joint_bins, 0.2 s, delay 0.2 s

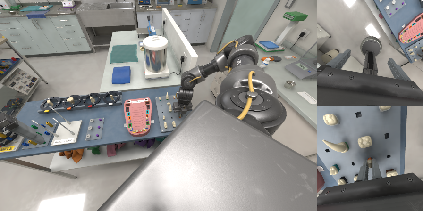R joints 77 76 -121 115 -51 -20 -19, 308 -485 39, 0 0 -100, -62 -79 0, 12. L joints 138 20 -100 125 -67 40 -160, 371 112 463, 0 0 -100, 0 -100 0, 110. Torso joints 911. Base. Head -47 52. Camera 102 -56 716, 43 -45 -78, -73 -69 0

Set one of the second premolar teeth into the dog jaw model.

142 129 137 140 104 134 144 0 128 128 128 127 128 128 127 255 128 128 128 128 128 128
